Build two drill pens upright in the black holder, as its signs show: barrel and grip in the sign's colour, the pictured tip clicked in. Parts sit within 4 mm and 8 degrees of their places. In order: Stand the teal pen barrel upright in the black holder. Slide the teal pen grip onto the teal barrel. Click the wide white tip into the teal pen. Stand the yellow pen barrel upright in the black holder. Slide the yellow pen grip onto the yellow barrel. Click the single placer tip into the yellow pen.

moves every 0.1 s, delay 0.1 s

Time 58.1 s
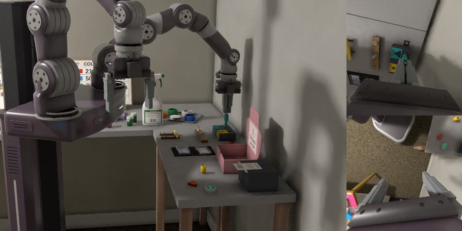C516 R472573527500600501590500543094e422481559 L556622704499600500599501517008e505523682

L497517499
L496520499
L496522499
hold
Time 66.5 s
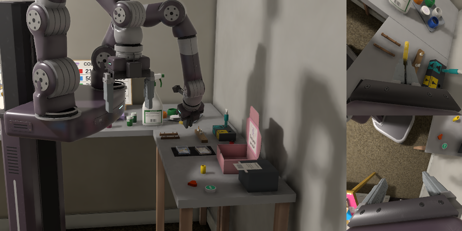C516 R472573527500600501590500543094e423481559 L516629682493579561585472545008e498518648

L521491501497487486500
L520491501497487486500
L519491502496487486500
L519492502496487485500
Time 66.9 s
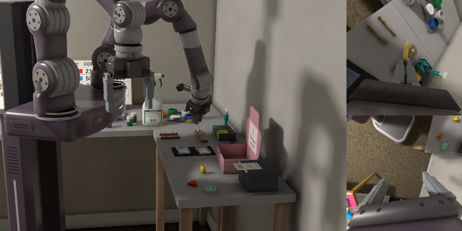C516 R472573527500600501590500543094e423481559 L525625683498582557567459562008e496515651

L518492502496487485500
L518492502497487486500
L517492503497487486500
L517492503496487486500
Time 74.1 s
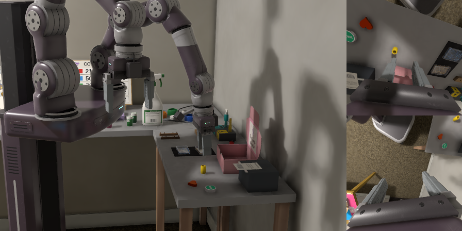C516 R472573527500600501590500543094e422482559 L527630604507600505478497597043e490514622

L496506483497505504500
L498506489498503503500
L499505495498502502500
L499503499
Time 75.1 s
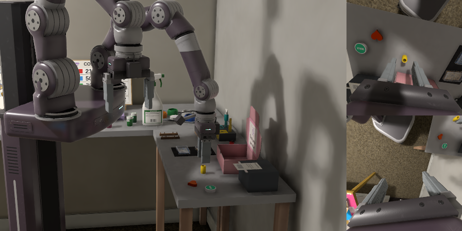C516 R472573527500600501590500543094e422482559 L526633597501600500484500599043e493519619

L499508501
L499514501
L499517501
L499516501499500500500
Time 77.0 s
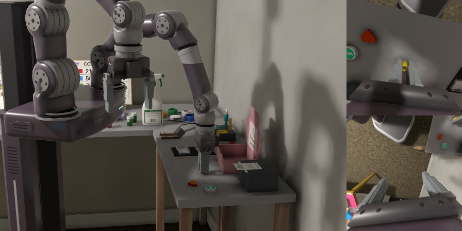C516 R472573527500600501590500543094e422482559 L526644597500600500484500599016e496526617

L499499501
L499494501
L499489502
L499485509
L500484519
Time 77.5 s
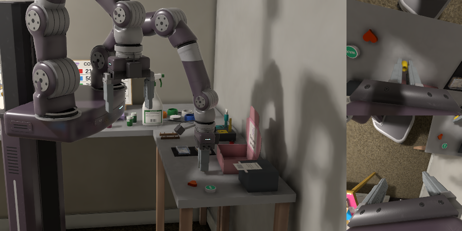C516 R472573527500600501590500543094e422482559 L526641598500600500484500599016e496525617

L502484533
L503485544
L506485550
R499499501 L510484551
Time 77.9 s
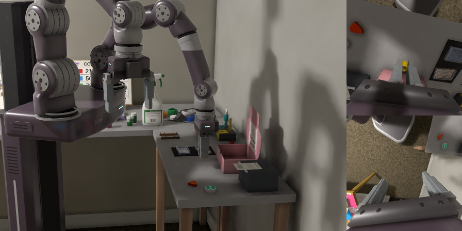C516 R472573527500600501590500543094e422482559 L527634615500600499484501599016e495516630

L513484551
L515485551
L517485550
L520484549
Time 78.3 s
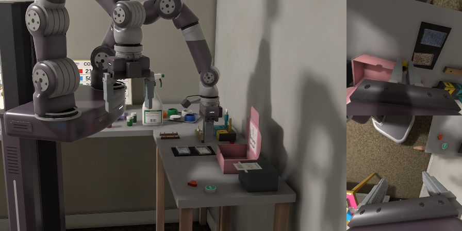C516 R472573527500600501590500543094e422482559 L533627637500600499484501599016e496511644

L521484549
L522484549
L523484548
L524485548
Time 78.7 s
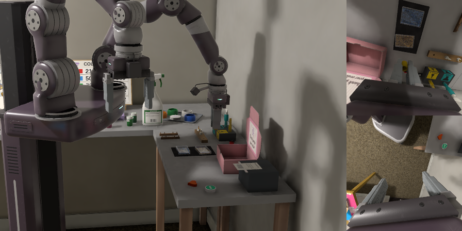C516 R472573527500600501590500543094e422482559 L542621657500600499484501599016e497510656

L525485548
L525485546
L523486542
L520489537
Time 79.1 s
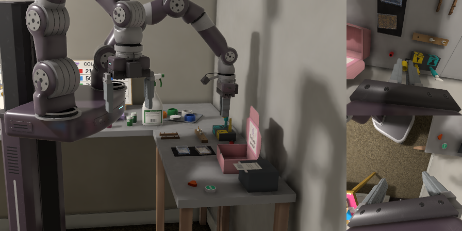C516 R472573527500600501590500543094e422482559 L551616674500600499484501599016e499512664

L517493531
L513497524
L509501517
L505504510
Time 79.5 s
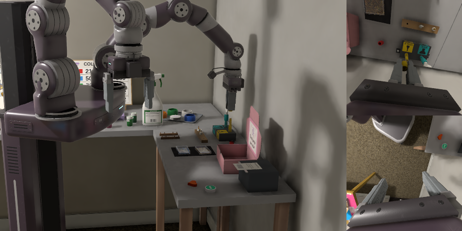C516 R472573527500600501590500543094e422482559 L557614687500600500484500599016e502516671

L502505505500499500500
L501504501
hold
L499500499
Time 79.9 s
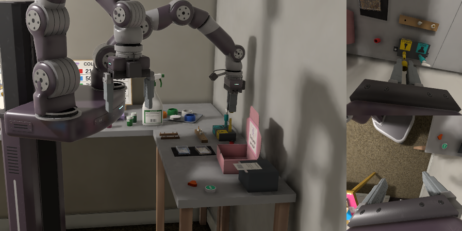C516 R472573527500600501590500543094e422482559 L559616689500600500484500599016e504519672

hold
L499499500
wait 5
L499498499
hold
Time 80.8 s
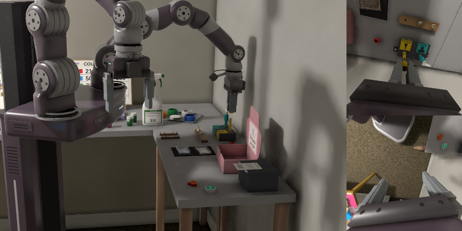C516 R472573527500600501590500543094e422482559 L559616689500600500484500599016e504519672

hold
hold
L498503500
L498508499
L498511499501500499500
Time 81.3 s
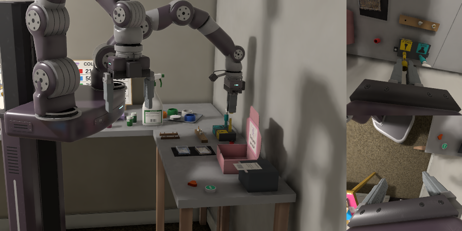C516 R472573527500600501590500543094e422482559 L558617689500600500484500599016e504519672

L498512500
L498510500
L499509500
L499510500
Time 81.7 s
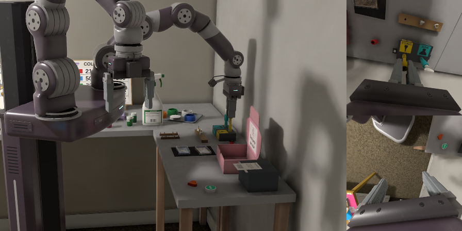C516 R472573527500600501590500543094e422482559 L558622689500600500484500599016e505522673

L499513499
L498516499
L498518499
L498516500
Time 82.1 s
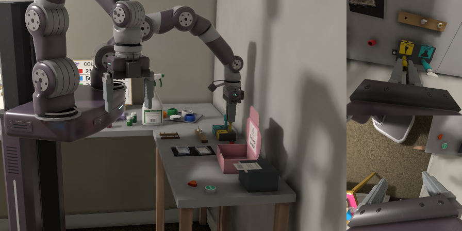C516 R472573527500600501590500543094e422482559 L558627688501600501484500599016e507525673

L497513500
L497510499
hold
L498508500
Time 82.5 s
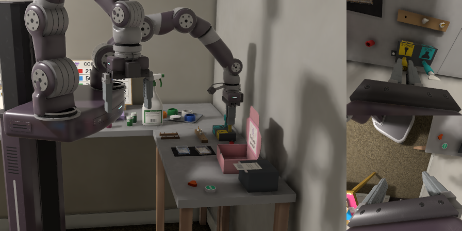C516 R472573527500600501590499543094e422482559 L558629688502600501483499599016e507526673

L499505500
L499503500
L499500500
hold
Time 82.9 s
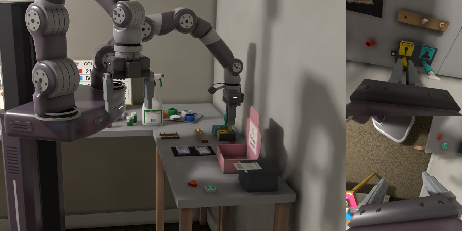C516 R472573527500600501590500543094e422482559 L558629689501600501484500599016e507526673

hold
hold
L499500499500500500521
hold
hold
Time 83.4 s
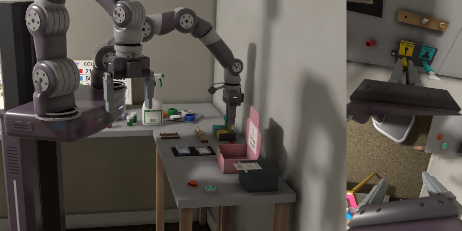C516 R472573527500600501590500543094e422482559 L558629688500600500484500599031e507526673

hold
L499496500
L499491500
L498482500
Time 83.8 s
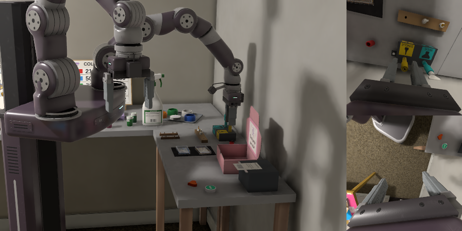C516 R472573527500600501590500543094e422482559 L558628688500600500484500599037e507526673

L497473500
L493471500
L486477499
L476489500
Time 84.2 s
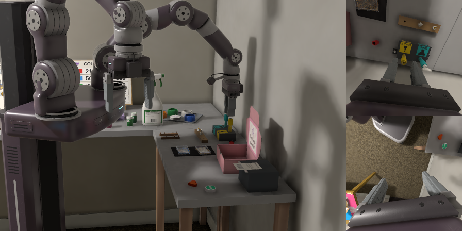C516 R472573527500600501590500543094e422482559 L555617688501600501484500599037e502517672

L466503502
L460513508
L457517516
L461517522500501500500
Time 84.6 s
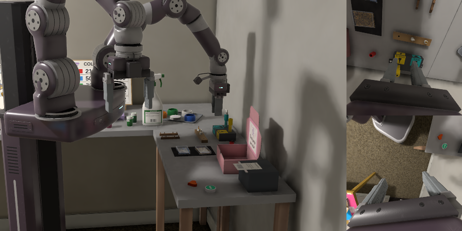C516 R472573527500600501590500543094e422482559 L542621690501600500484500599037e497513673

L469515525
L477512525
L483510521
L488509516
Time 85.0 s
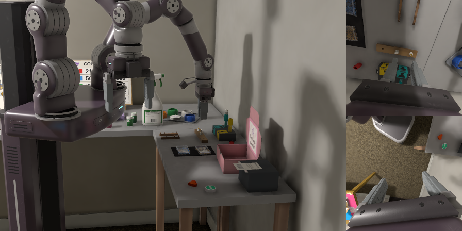C516 R472573527500600501590500543094e422482559 L530627701501600500484500599037e493513680

L493508510
L497507506
L498505502
L499503500
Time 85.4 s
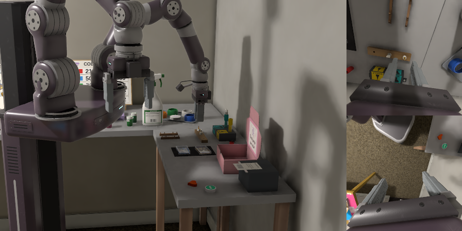C516 R472573527500600501590500543094e422482559 L527631705501600500485500599037e493516684

hold
hold
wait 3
L499503500
L499508500
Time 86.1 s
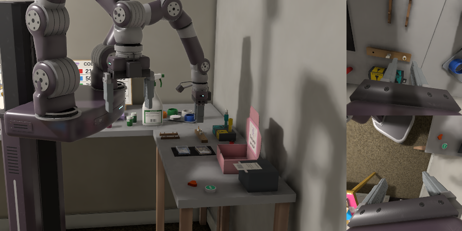C516 R472573527500600501590500543094e422482559 L527631705501600501484500599037e493516684

L500514500
L500517500499500500500
L499516500
L499513500
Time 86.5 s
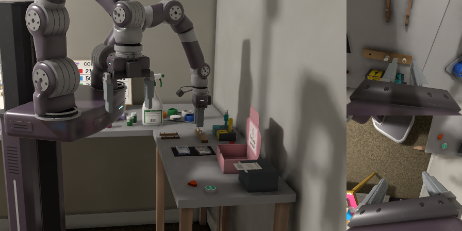C516 R472573527500600501590500543094e422482559 L527638705500600500484500599037e496522686

L499508500
L500505500
hold
hold
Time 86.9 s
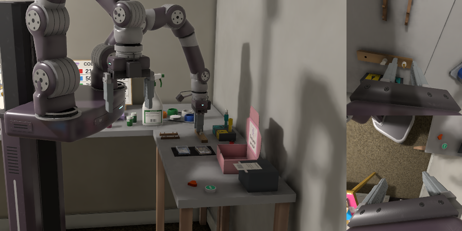C516 R472573527500600501590500543094e422482559 L527641705501600500484501599037e496524687

L499499499
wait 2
L499499500
L499499500500500500463
hold
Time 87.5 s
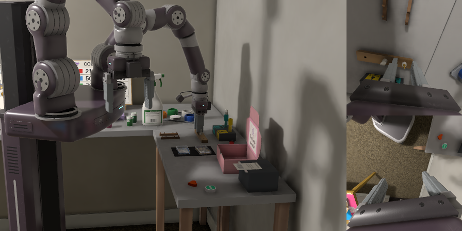C516 R472573527500600501590500543094e422482559 L527642705501600500484500599037e497524687

hold
hold
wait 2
L499498500
L499494500
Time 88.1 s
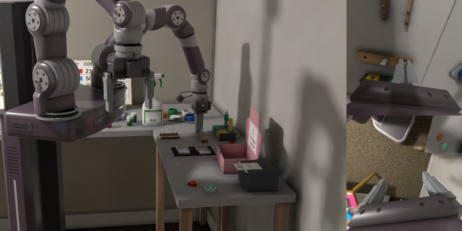C516 R472573527500600501590500543094e422482559 L527642705501600500484500599008e497524687

L500488498
L503479493
L508472487
L516470477
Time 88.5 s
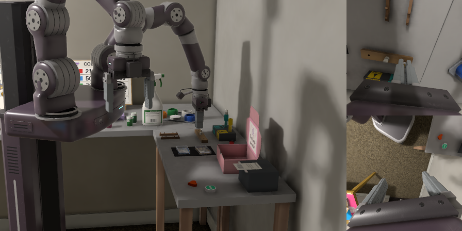C516 R472573527500600501590500543094e422482559 L528637704501600500485500599008e495521685

L525471468500500500500
L532471469
L537471475
L538474484
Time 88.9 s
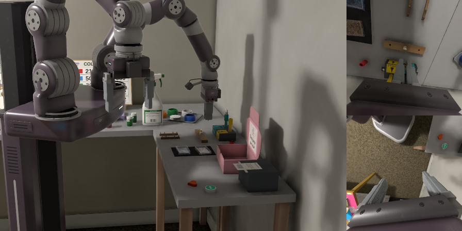C516 R472573527500600501590500543094e422482559 L540623692501600501484500599008e497513674

L536477491
L530483496
L524489499
L516498500
